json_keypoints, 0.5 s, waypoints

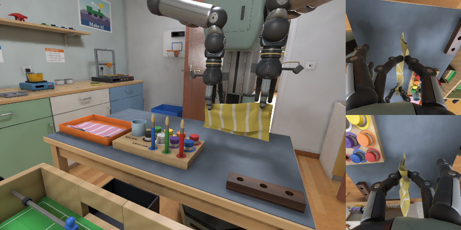R 419 70 150, 1 2 -100, -99 -15 -2, 0, tips 0 -10 146, 23 77 145, 0 8 148, -23 87 141. L 396 253 185, 1 1 -100, 98 17 1, 0, tips 0 11 146, 23 -78 145, 0 -6 147, -23 -78 145. Base. Camera 1081 367 318, -77 -56 -29, -60 80 2
{"right": {"points": [417.6, 67.6, 269.6, 429.1, 71.6, 149.8, 409.1, 68.5, 149.5], "thumb": [0.0, -9.6, 145.5], "index": [23.0, 77.3, 145.2], "middle": [0.0, 8.3, 147.8], "ring": [-23.0, 87.0, 141.3]}, "left": {"points": [395.0, 252.7, 305.2, 405.6, 255.1, 185.3, 385.9, 251.7, 185.1], "thumb": [0.0, 10.8, 146.0], "index": [23.0, -77.9, 144.8], "middle": [0.0, -6.4, 147.2], "ring": [-23.0, -77.6, 145.0]}, "base": [0.0, 0.0, 0.000]}

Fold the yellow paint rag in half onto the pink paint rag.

{"right": {"points": [434.1, 11.5, 269.1, 445.4, 15.3, 149.3, 425.6, 12.3, 149.0], "thumb": [0.0, 8.5, 136.9], "index": [23.0, 77.5, 145.5], "middle": [0.0, -20.2, 132.1], "ring": [-23.0, 86.9, 141.3]}, "left": {"points": [409.8, 195.6, 305.0, 420.4, 197.8, 185.1, 400.7, 194.4, 185.0], "thumb": [0.0, -8.7, 136.2], "index": [23.0, -78.8, 144.6], "middle": [0.0, 19.9, 132.6], "ring": [-23.0, -77.2, 145.1]}}
